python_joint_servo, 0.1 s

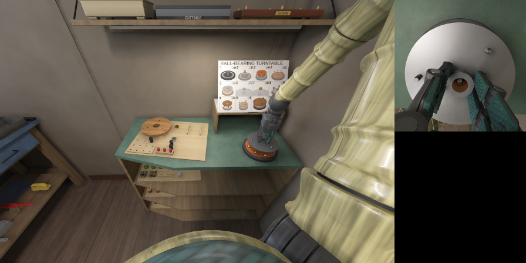R joints 163 30 -39 118 -20 -31 11, 466 -646 93, 1 0 -100, -64 -77 0, 37. Torso joints 635. Camera 126 -41 615, 69 -36 -63, -46 -89 0
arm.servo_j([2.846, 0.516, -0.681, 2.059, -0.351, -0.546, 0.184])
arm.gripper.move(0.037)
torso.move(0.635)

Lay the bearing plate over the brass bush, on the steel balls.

arm.servo_j([2.842, 0.517, -0.681, 2.062, -0.352, -0.537, 0.184])
arm.gripper.move(0.000)
